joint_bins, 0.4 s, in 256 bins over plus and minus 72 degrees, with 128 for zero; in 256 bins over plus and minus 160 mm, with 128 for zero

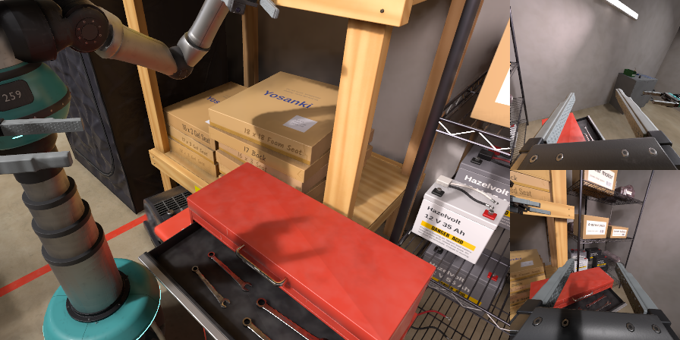R joints 15 14 -1 140 -114 71 -17, 383 -9 1144, 53 84 -7, 85 -53 2, 80. L joints -13 52 69 113 -64 74 -13, 332 389 1239, 84 -53 -7, -50 -82 28, 79. Torso joints 259. Camera 828 -111 1376, -57 57 -59, 72 70 -1

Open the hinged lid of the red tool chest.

128 128 128 128 128 128 128 255 123 125 119 134 120 124 133 81 128
